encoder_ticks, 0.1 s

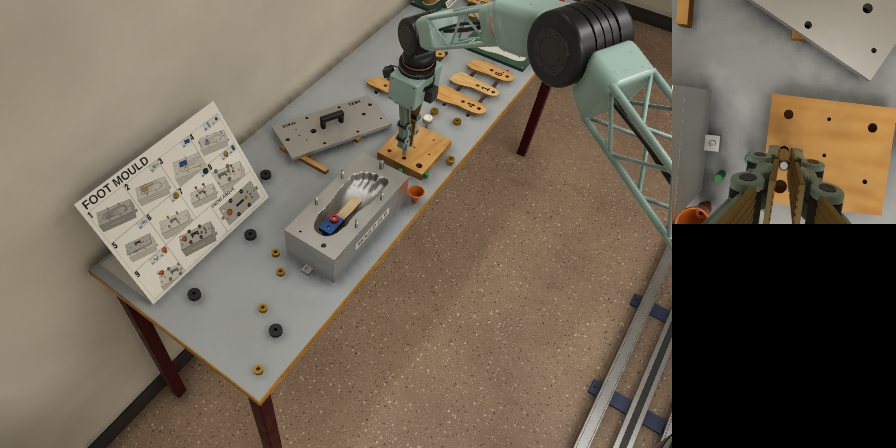R joints 27 67 57 0 55 -26, 950 -474 96, 1 -1 -100, -2 -100 0, 10. Torso joints 204. Base. Camera 427 577 1187, 36 -50 -79, -81 -59 1
2358,2813,2695,2048,2677,1753,10,204,0,0,2048

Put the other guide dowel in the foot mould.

2350,2777,2705,2047,2709,1761,0,204,0,0,2048
